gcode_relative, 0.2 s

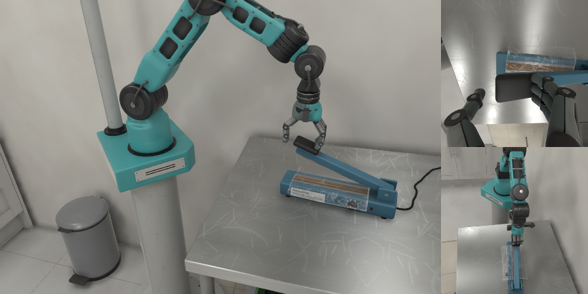R 366 -364 184, 1 1 -100, 73 -68 0, 72, tips 0 -54 119, 19 33 122, 0 33 123, -19 34 123. Camera -233 -1073 690, 37 79 -49, 89 -45 -5

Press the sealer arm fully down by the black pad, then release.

G91 G1 X7.2 Y-9.4 Z23.1 A0.0 B0.0 C0.0 S66.1
M100 (thumb) 0.0 16.8 4.2
M100 (index) 0.0 1.9 0.1
M100 (middle) 0.0 1.4 -0.3
